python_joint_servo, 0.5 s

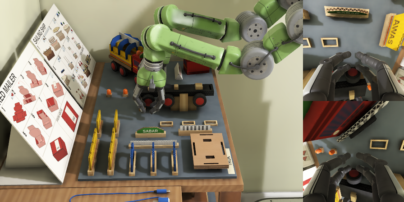R joints -12 14 23 71 36 -112 -132, 617 -90 60, 28 5 -96, -96 1 -28, 11, tips 18 -14 146, 18 14 146, -18 14 147, -18 -14 147. L joints -10 31 3 74 142 122 -32, 620 83 58, 14 -10 -99, 99 -1 14, 11, tips 18 14 146, 18 -14 147, -18 -14 147, -18 14 147. Torso joints 748. Base. Camera 577 1554 833, 2 -89 -46, -100 -1 -3
right.servo_j([-0.203, 0.252, 0.407, 1.234, 0.633, -1.962, -2.298])
right.gripper.move(0.011)
right.move_thumb(0.018, -0.014, 0.146)
right.move_index(0.018, 0.014, 0.146)
right.move_middle(-0.018, 0.014, 0.147)
right.move_ring(-0.018, -0.014, 0.147)
left.servo_j([-0.175, 0.533, 0.051, 1.296, 2.478, 2.136, -0.561])
left.gripper.move(0.011)
left.move_thumb(0.018, 0.014, 0.146)
left.move_index(0.018, -0.014, 0.147)
left.move_middle(-0.018, -0.014, 0.147)
left.move_ring(-0.018, 0.014, 0.147)
torso.move(0.748)
base.move(0.000, 0.000, 0.000)

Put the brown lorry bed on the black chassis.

right.servo_j([-0.163, 0.218, 0.574, 1.335, 0.904, -2.386, -2.096])
right.gripper.move(0.032)
right.move_thumb(0.018, -0.026, 0.147)
right.move_index(0.018, 0.026, 0.147)
right.move_middle(-0.018, 0.026, 0.147)
right.move_ring(-0.018, -0.026, 0.147)
left.servo_j([-0.120, 0.423, 0.175, 1.424, 2.293, 2.418, -0.790])
left.gripper.move(0.053)
left.move_thumb(0.018, 0.037, 0.147)
left.move_index(0.018, -0.037, 0.147)
left.move_middle(-0.018, -0.036, 0.146)
left.move_ring(-0.018, 0.037, 0.146)
